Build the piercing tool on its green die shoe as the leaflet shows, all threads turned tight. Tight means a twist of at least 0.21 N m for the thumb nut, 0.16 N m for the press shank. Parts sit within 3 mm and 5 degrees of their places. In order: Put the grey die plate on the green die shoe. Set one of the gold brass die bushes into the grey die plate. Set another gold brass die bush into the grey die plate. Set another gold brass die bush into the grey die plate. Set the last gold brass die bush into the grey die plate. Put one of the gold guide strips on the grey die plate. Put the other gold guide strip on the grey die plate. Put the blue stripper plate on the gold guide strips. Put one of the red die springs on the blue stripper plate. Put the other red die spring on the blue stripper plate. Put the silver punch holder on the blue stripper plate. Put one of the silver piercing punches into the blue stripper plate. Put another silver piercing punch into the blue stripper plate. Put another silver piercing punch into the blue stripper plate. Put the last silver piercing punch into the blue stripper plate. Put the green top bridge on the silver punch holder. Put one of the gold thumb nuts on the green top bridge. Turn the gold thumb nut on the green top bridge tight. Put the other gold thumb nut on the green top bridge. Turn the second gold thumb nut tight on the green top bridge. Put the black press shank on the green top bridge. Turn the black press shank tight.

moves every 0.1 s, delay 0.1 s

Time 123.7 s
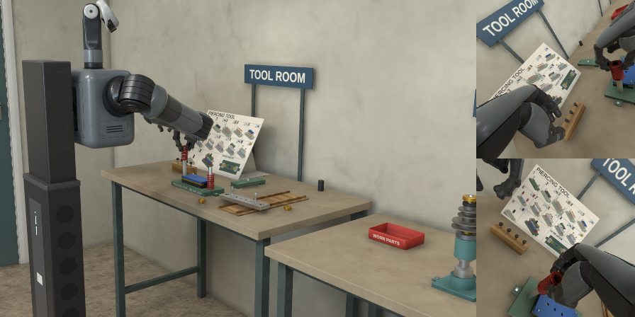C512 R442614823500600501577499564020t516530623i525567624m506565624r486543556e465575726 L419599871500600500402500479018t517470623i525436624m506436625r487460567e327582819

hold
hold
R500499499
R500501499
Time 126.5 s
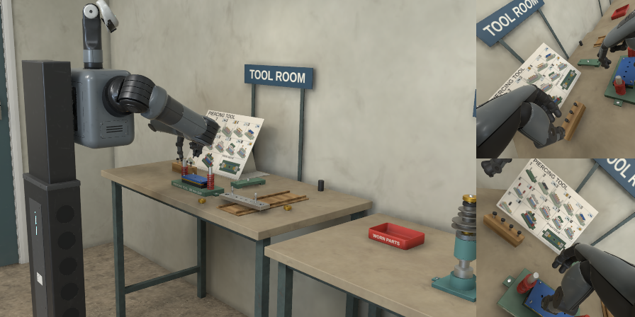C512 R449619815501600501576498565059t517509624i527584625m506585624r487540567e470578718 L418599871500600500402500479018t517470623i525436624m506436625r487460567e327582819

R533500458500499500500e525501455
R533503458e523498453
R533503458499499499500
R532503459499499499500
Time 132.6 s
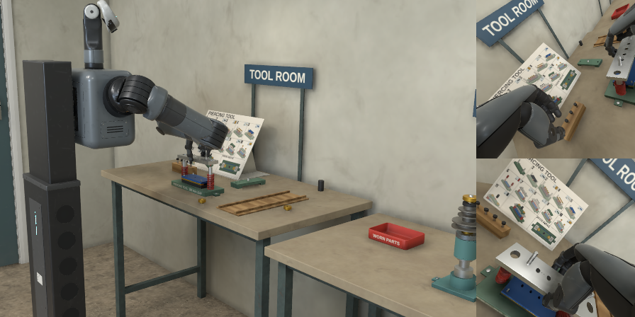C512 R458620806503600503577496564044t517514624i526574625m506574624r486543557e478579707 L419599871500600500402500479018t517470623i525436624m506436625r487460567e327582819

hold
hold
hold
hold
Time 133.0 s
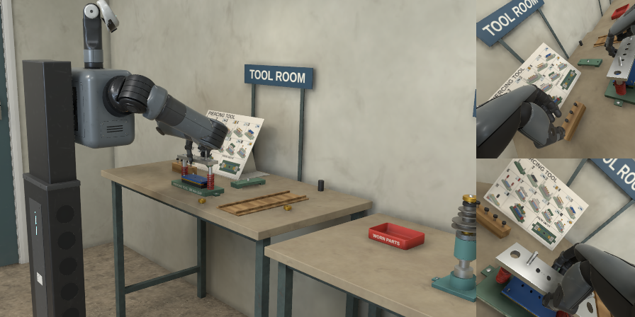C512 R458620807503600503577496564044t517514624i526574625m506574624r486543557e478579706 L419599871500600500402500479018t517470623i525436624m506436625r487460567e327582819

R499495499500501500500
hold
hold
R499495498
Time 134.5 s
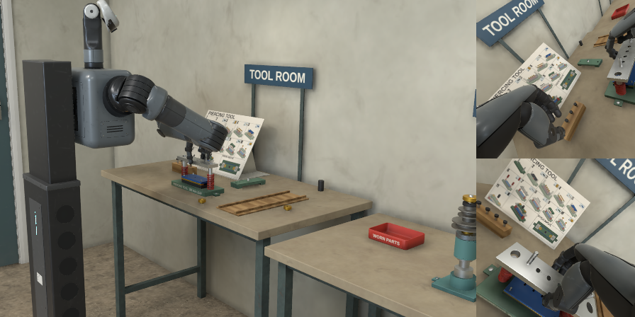C512 R458623806500600504577497564044t517514624i526574625m506574624r486543557e478580705 L419599871500600500402500479018t517470623i525436624m506436625r487460567e327582819

hold
hold
Rm500481494
R499496499
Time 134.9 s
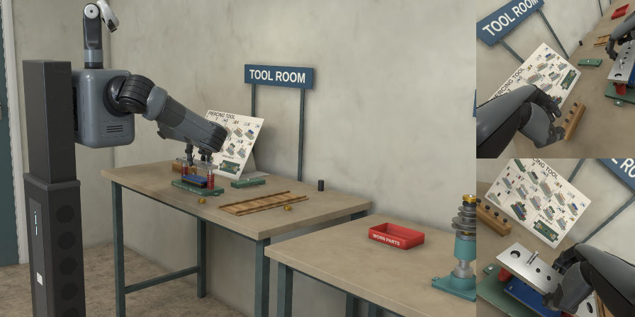C512 R458624806500600504577497564044t517514624i526574625m506574624r486543557e477581705 L419599871500600500402500479018t517470623i525436624m506436625r487460567e327582819

R499502499
R499509499
R500510499e500502498
R500509500t503532492i499484496m500485495e501500499
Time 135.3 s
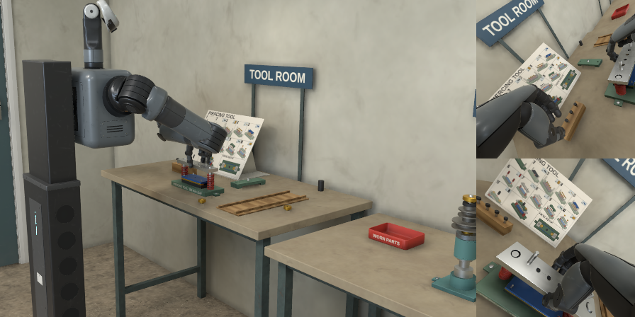C512 R458627806500600504577497564044t517514624i526574625m506574625r486543557e477582704 L419599871500600500402500479018t517470623i525436624m506436625r487460567e327582819

R500504499t501511499i500495499m500495499
R499500499t500499500i500501500m500501500
Rt500499500i500501500m500501500
Rt500499500i500502500m500502500
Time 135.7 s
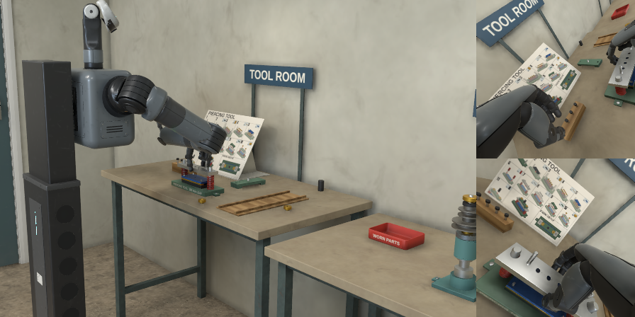C512 R458630806501600505577497564046t517513624i526575625m506575625r486543557e477582704 L419599871500600500402500479018t517470623i525436624m506436625r487460567e327582819

Rt500499500i500502500m500502500
R500500499t500496500i501505500m500505500r500499501
Rt500495500i501508500m500508500r500499505
Rt500497500i501506500m500506500r500499505
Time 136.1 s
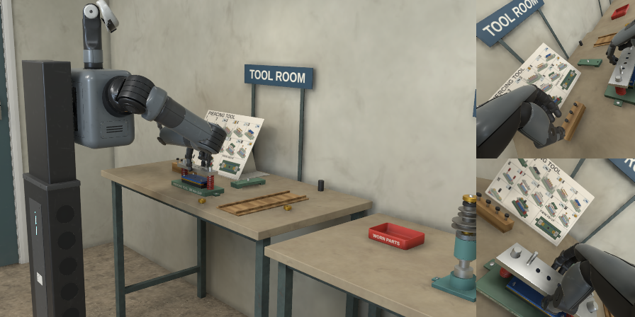C512 R458630806500600505577497564054t516510624i527579625m506580625r487542557e477582704 L419599871500600500402500479018t517470623i525436624m506436625r487460567e327582819

R501501500t501500500r500499505
R501502500t500502500r500499505
R500501500r500499505
hold
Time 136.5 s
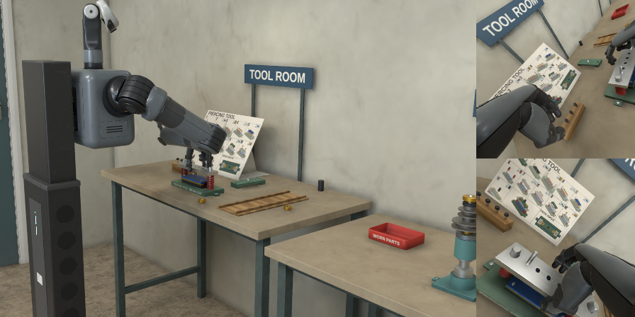C512 R458630806500600504577497564059t517509624i527584625m506584625r487541564e477582704 L419599871500600500402500479018t517470623i525436624m506436625r487460567e327582819

hold
R500486499 L507507499500497500500t500501500
R502472498500499500500 L516516498500493499500
R509461493500498500500 L524524498501488499500
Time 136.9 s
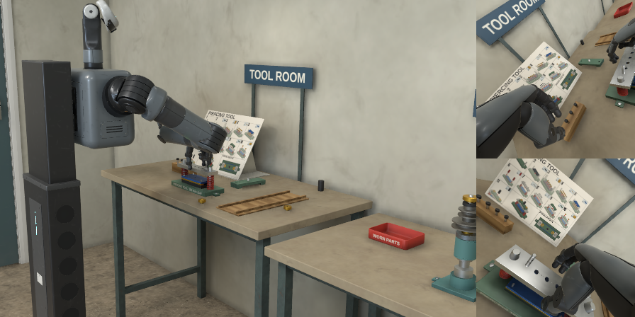C512 R458626806500600505577497564058t517509624i527584625m506584625r487540567e477582704 L421601871500600500403500476018t517470623i525436624m506436625r487460567e328583819

R515456485500496500500e517482485 L529529498501485499500
R525462476499493500500e521481472 L532533497501484499500
R533472469499492500500e521483461 L533534496501483498500
R537480465499491500500 L532532496502484498500
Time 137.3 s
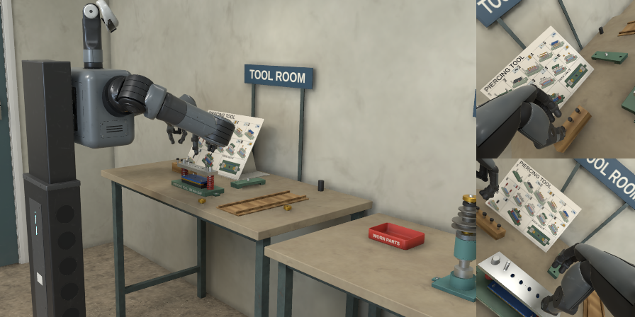C512 R467610798500600504571497570058t517509624i527584625m506584625r487540567e484575697 L433614870502600500411502455019t517471623i525436624m506436625r487460567e334589817

R539485463499490500500 L529530497502485499500
R539487463498490500500 L523523498501488499500
R539487464498490500500 L515516498501492499500
R538486464499490500500e503475452 L508508499501496499500
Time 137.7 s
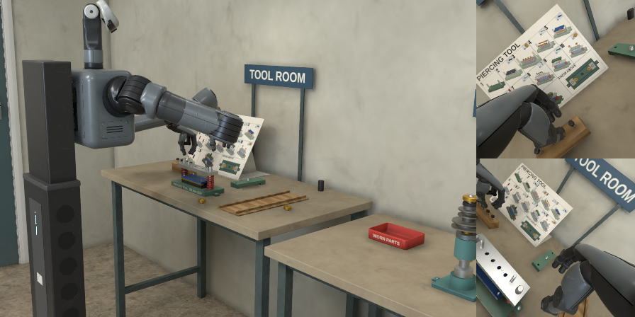C512 R484603782500600503560498580058t517509624i527584625m506584625r487540567e490568676 L445626869503600502421504439019t517471623i525436624m506436625r487460567e344595813

R538486463499490499500e500471453
R539486463499490499500 L500500500
R539487464499490500500 L500500500
R538492465499491500500
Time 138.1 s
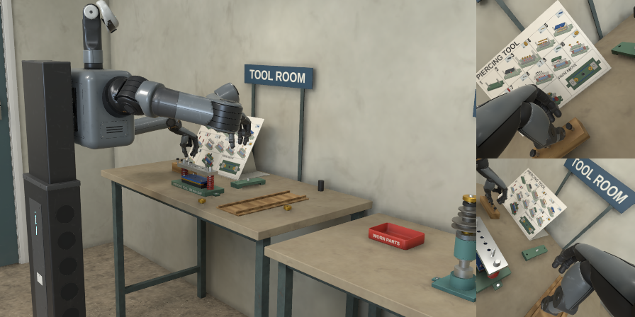C512 R501597766500600501547499588058t516509624i527584625m506584625r487540567e490557655 L446627869504600503423505437019t517471623i525436624m506436625r487460567e346597812

R534497469499492500500
R522507480499495500500
R510515491499498500500
R503513498
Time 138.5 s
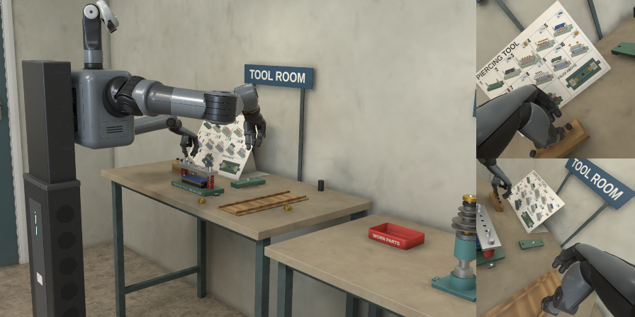C512 R513598755500600500538500593058t516509624i527584625m506584625r487540567e487549644 L446627869504600503423505437019t517471623i525436624m506436625r487460567e346597812

R500506500
R499502500
hold
R500500500
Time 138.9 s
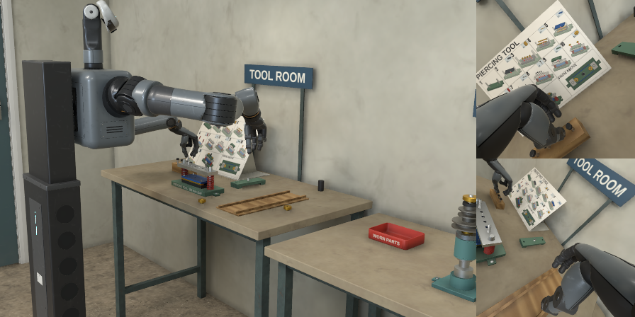C512 R513601755500600500538500593058t516509624i527584625m506584625r487540567e486551644 L446627869504600503423505437019t517471623i525436624m506436625r487460567e346597812

hold
hold
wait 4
L502508497
L503516494
